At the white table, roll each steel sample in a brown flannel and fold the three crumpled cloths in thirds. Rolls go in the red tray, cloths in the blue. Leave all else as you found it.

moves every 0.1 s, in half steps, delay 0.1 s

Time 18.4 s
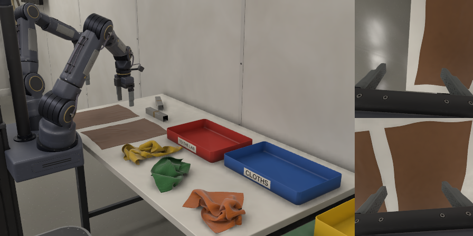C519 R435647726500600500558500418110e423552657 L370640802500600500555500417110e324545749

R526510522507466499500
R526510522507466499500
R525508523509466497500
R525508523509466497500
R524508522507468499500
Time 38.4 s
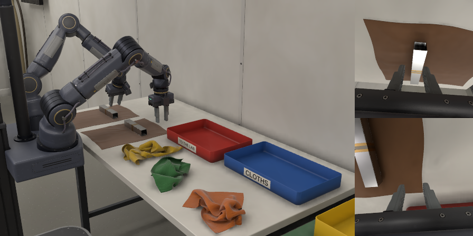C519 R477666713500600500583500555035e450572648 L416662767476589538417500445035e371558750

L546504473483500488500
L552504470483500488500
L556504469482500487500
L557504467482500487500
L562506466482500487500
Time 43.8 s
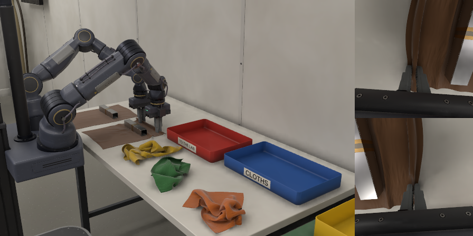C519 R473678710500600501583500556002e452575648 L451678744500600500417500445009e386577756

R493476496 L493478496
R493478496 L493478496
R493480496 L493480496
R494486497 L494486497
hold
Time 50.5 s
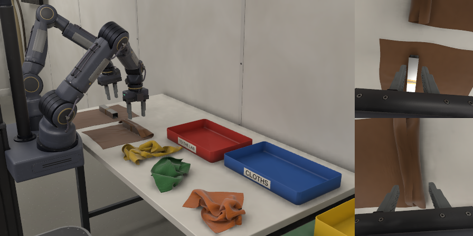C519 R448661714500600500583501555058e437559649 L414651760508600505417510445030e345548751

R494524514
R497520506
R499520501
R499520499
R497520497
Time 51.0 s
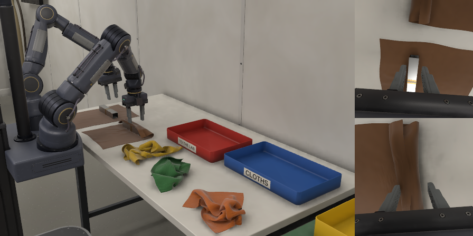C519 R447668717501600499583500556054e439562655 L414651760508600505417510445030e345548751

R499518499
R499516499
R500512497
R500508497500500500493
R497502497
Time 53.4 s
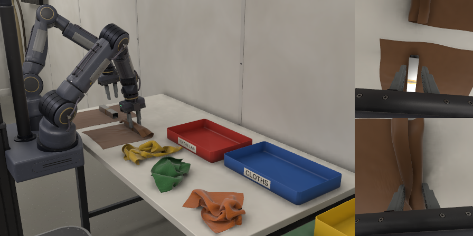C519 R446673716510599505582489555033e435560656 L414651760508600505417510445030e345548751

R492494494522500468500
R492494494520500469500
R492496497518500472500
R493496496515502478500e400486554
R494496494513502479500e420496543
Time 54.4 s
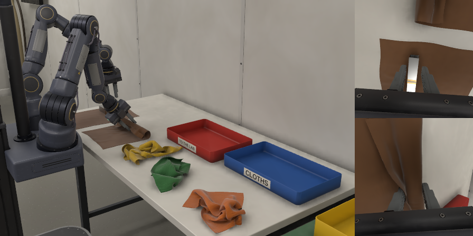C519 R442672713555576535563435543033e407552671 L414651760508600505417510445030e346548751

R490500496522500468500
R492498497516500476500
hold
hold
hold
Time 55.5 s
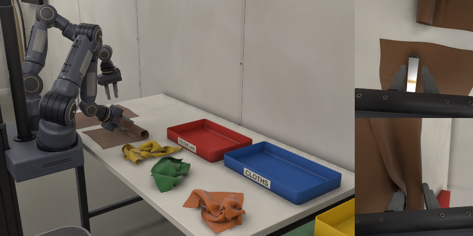C519 R441672713570556545546417531033e407561683 L414651760508600505417510445030e345548751

R499498499500500500510
R500496500500500500507
hold
R500496497
R493496493
R489492491
R486488491
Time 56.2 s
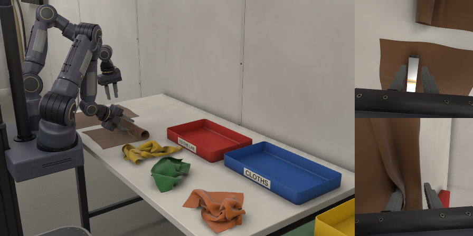C519 R441671713570556545546417531040e407561682 L414651760508600505417510445030e345548751

R487484490499500501518
R490482490493500513500
R493478493485500522500e497446428
R497476494482500528500e491442418
R496474496481500529500e483450422
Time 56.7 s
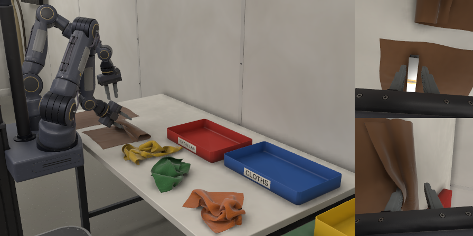C519 R438667711565564542553423535040e405553673 L414651760508600505417510445030e346548751

R496478496480500531500
R494486497480500531500
R496494498481500529500e501488469
R497500500482500528500
R499504499484500527500
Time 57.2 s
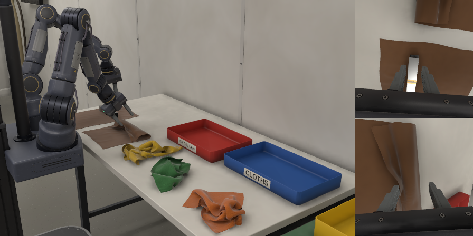C519 R437663710545585528571447547058e402544658 L414651760508600505417510445030e346548751

R500504497482498528500
R501504499481498526500
R503502500481500526500
R503502503481500529500
R504502502481500529500
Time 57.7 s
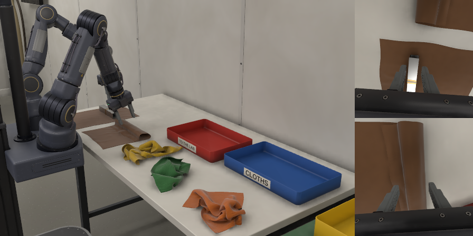C519 R438664711523596514580473553058e419548652 L414651760508600505417510445030e345548751

R506502503482498528500
R506502503485498525500
R504500502490500515500
hold
R499498499500500500500
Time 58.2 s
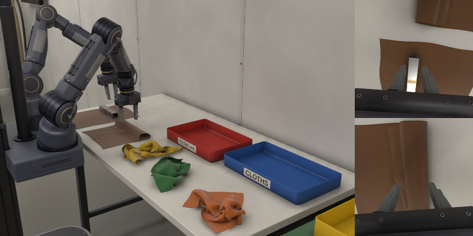C519 R440664712501600500583499556058e431555653 L415651760508600505417510445030e345548751

hold
R499502499
R499518499
R499532499
R499536499
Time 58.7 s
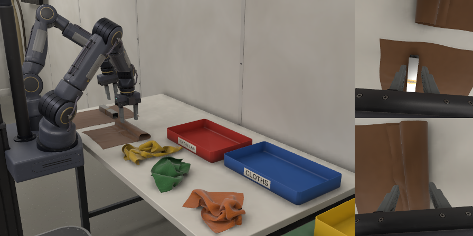C519 R440666712501600500583500556058e431556653 L414651760508600505417510445030e345548751

R499530499
R499520499501500501500
R499512499
hold
R499502499
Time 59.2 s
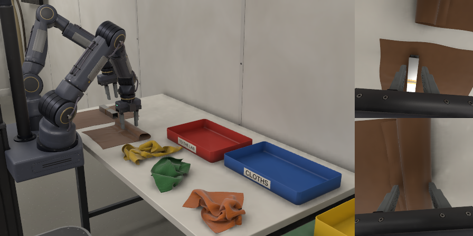C519 R440673712500600500583500556058e433559657 L414651760508600505417510445030e345548751

hold
R499498499500500500493
R499498499
hold
R499500499501500499493
R499498499501500499493
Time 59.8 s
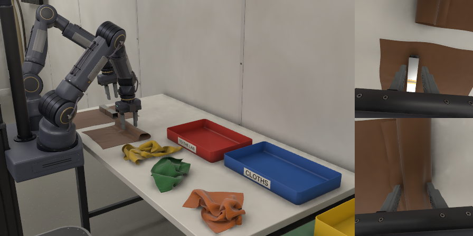C519 R439673712500600500583500556051e434559657 L414651760508600505417510445030e345548751

R499498499
hold
R499500499500500500493
hold
R499498499500500500493
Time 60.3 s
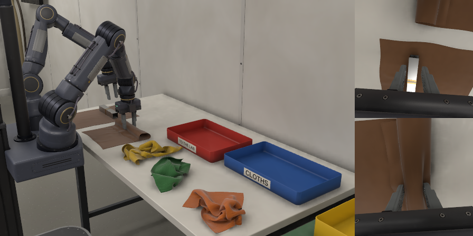C519 R439673712500600501583499556037e433559657 L414651760508600505417510445030e345548751

hold
R499498499500500500493
hold
hold
R500498497500500500504
hold
R499498499
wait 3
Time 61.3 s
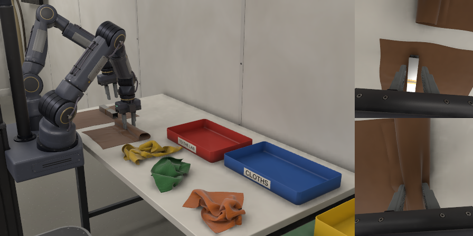C519 R439673712500600500583500556033e433559657 L414651760508600505417510445030e345548751

hold
Re493496507
Re478490515
Re466486522
Re463486525
Re461488526
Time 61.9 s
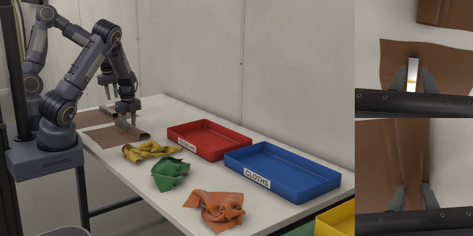C519 R439673712500600500583500556033e429557659 L414651760508600505417510445030e345548751

R499498499501500499500e461488523
R500494500507500487500e456482512
R501490499515502478500
R501490499519500474500
R503492500519500471500
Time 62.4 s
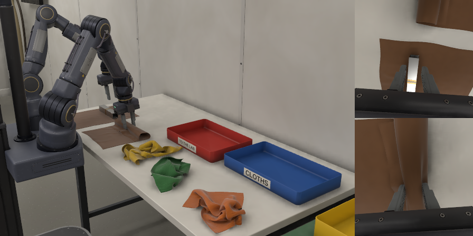C519 R440672712510599507583487555033e418552663 L414651760508600505417510445030e345548751

R506494503518500472500
R506494506518500472500
R507496504518500472500
R507496504519500471500
R507496504519500471500
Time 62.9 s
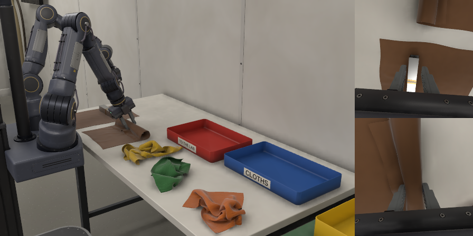C519 R441672713534591523576459551033e398549670 L414651760508600505417510445030e345548751

R507496504519500471500
R510498504519500471500
R510498504520500472500
R507498504520500472500
R504498502519500471500
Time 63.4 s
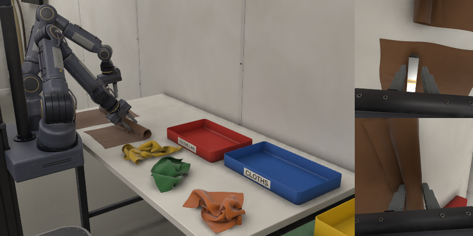C519 R444671715555574538562433541033e365564687 L414651761508600505417510445030e345548751

R503502500519500471500
R501504499516500473500e423610521
R501502499512500483500
hold
hold
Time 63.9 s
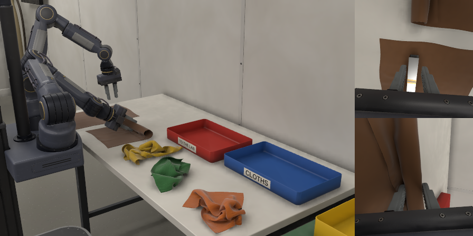C519 R444672716569556547546417531033e343590694 L414651761508600505417510445030e346548751

hold
hold
hold
R499500496
hold
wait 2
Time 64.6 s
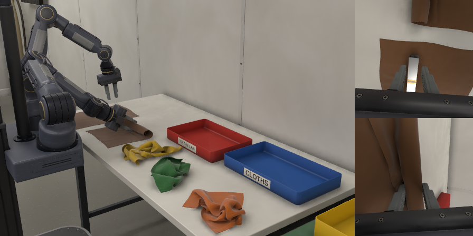C519 R444672716569556547546417531033e343591694 L414651761508600505417510445030e346548751

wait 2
R499498499500500500510
R501498499500500500507
hold
R500498497
R493496496
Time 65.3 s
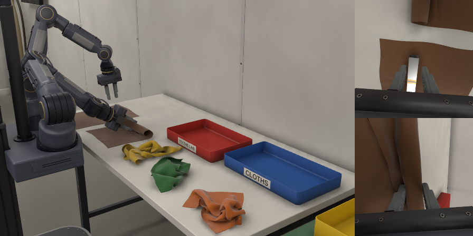C519 R444672716569556547546417531034e343591695 L414651761508600505417510445030e346548751

R487494490
R486490488
R486484488499500501518
R490482493491500511500
R493480496484500524500
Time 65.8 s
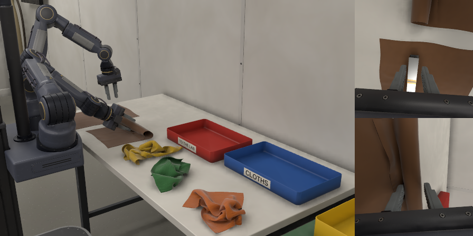C519 R442670714569556546547417531040e341588692 L414651761508600505417510445030e346548751

R496476496481502529500
R497474494481500529500
R496478496481500529500
R496484496481500529500
R497492497481500529500
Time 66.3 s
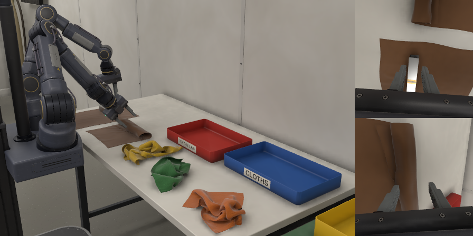C519 R441665713553578535565437543058e366556678 L414651761508600505417510445030e346548751

R500498497482500528500
R501502499482500528500
R501502499482500528500
R503500500484500527500
R503502500484500527500
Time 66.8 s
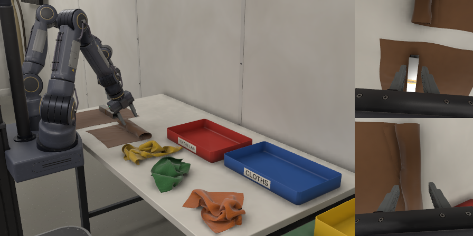C519 R441664713531593521577463552058e400545662 L414651760508600505417510445030e345548751

R504502502481500526500
R506502503481500526500
R507502504482500528500
R506502503484500527500
R504500502491500517500
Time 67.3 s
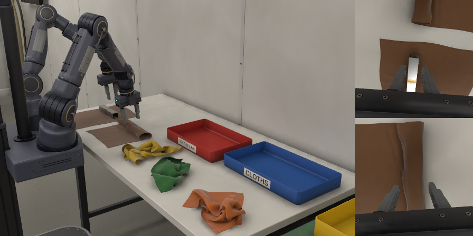C519 R442665714507600505583491555058e418550660 L414651760508600505417510445030e345548751

hold
hold
hold
hold
R499500499e514504495
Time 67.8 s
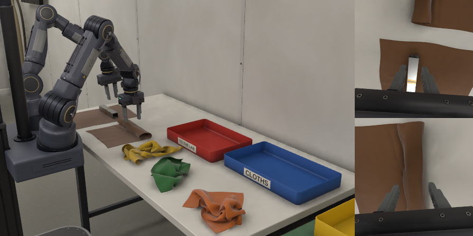C519 R443665715500600501583500555058e422553661 L414651760508600505417510445030e345548751

Re533510482
Re543516475
Re546518473
Re546520476
Re546524476
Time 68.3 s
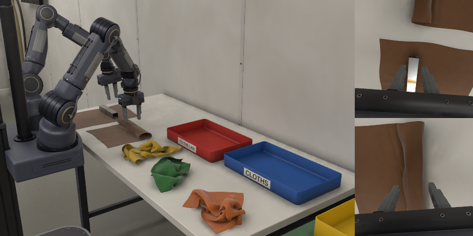C519 R443665715500600501583500555058e429555656 L414651760508600505417510445030e345548751

Re546528476
Re546530476
Re546534476
Re540532481
hold
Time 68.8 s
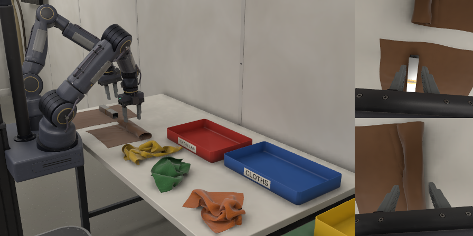C519 R443665715500600501583500555058e441562649 L414651760508600505417510445030e345548751

hold
hold
R496502496499500499508
R493506493
R492514494
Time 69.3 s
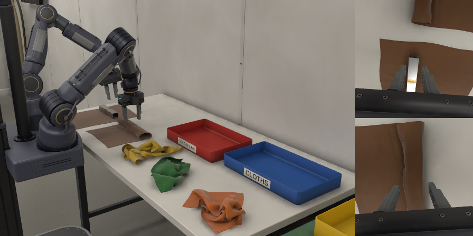C519 R443665714500600500583500555058e444564648 L414651760508600505417510445030e345548751

R494520497
R499524499
R499526499
R499522499
R500516500500500500493
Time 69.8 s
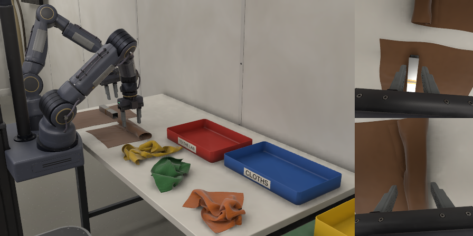C519 R442671714500600500583500555066e444566650 L414651760508600505417510445030e345548751

R503508500
R506502503
R504498502500500500493
R500498500500500500493
R499498499500500500493
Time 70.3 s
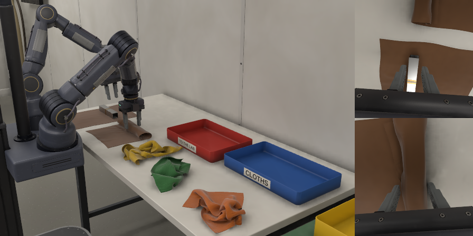C519 R443673714500600500583500555055e445567652 L414651760508600505417510445030e345548751

R499498499500500500493
R499498499500500500493
R499498499500500500493
R499498499500500500493
R499500499500500500493
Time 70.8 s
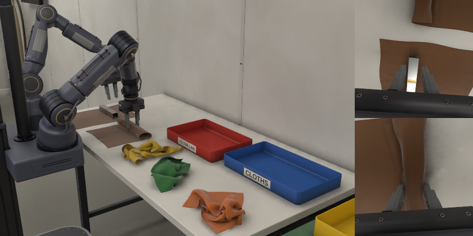C519 R443673714500600500583500555038e445567652 L414651760508600505417510445030e345548751

R499500499500500500493
hold
hold
R499500499500500500493
R499500499500500500504
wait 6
R499494499507500487500
R499488499516500476500
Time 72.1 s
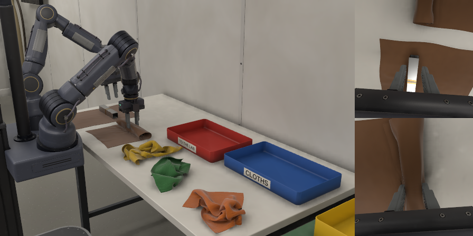C519 R443673715501600500583500555032e445567652 L414651760508600505417510445030e345548751

R499486499519500471500
R500490500518500472500e465466501
R501494501518500472500e463472508
R501494501520500472500
R500494500520500472500
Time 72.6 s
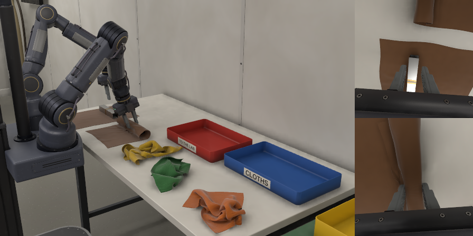C519 R443671715526595516579470553032e436559652 L414651760508600505417510445030e345548751

R501494499519500471500
R503496500518500472500
R503498500518500472500
R503498500519502471500
R501496501520500472500
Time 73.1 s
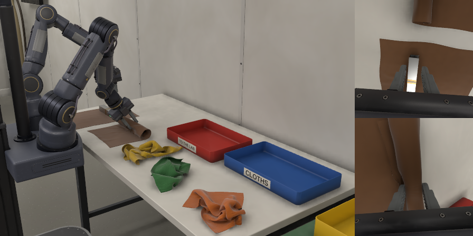C519 R444671715548582531568443546032e427555658 L414651760508600505417510445030e345548751

R500498503520500472500
R500500500519500471500
R500502500519500471500
R500504500518500475500
R497502500512500483500
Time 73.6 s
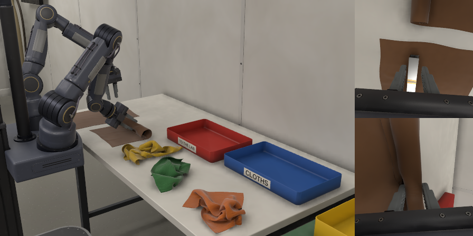C519 R444671715566561543551421534032e428562669 L414651760508600505417510445030e345548751

hold
hold
hold
R501498499500500500510
R501498499500500500507
hold
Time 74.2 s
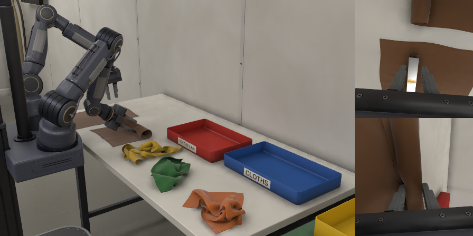C519 R444672715569556545547417531034e429566674 L414651760508600505417510445030e345548751

hold
R494496494
R489490491
R485486490
R487484490499500501522
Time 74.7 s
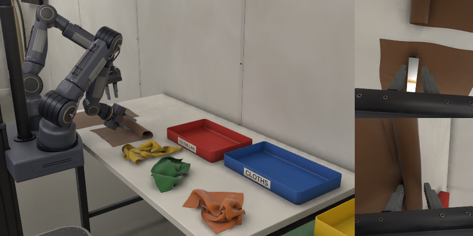C519 R443670715569556545547417531040e428565674 L414651760508600505417510445030e345548751

R490482493493500513500
R494480494485500522500
R496476496481500529500
R496476496480500531500
R496478496481500529500
